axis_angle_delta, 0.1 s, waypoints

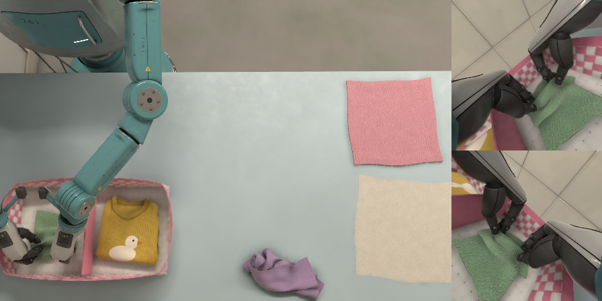R 692 -58 813, 0 18 -98, 97 25 5, 3, tips 17 37 125, 21 54 126, 5 56 125. L 693 22 814, 0 -18 -98, -97 24 -4, 0, tips 16 -36 125, 22 -50 126, 3 -52 125. Base. Camera 733 442 2042, -23 0 -97, 1 100 0

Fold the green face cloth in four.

right position: 0.0 -0.1 -0.2; rotation: 0.13 0.99 -0.09 1.2; gripper: 0.0; thumb: 0.3 3.2 -1.6; index: -0.2 -2.2 -1.1; middle: 0.0 -0.8 -0.5
left position: 0.0 0.1 -0.4; rotation: 0.26 0.95 0.14 1.0; gripper: 0.0; thumb: 0.3 -3.4 -1.6; index: -0.5 2.3 -1.2; middle: 0.1 0.8 -0.4
base: 0.0 0.0 0.0
